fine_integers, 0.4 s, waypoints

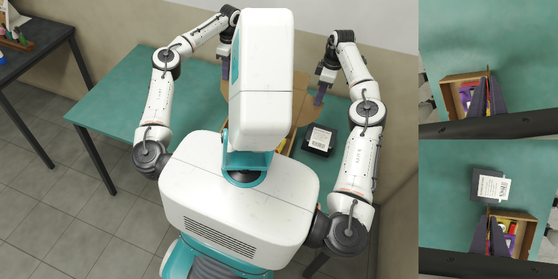R 623 -117 254, 0 0 -100, -100 0 0, 7. L 614 257 254, 0 0 -100, 100 4 0, 7. Base. Camera -290 -77 1018, 58 26 -77, 42 -91 1
62280,-11681,25414,22132,-22240,-13,735,61407,25696,25422,21754,22661,-17,737,0,0,0

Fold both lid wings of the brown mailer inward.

61236,-11515,25441,19663,-24448,-13,868,60353,25516,25488,19218,24836,15,868,20,3,0
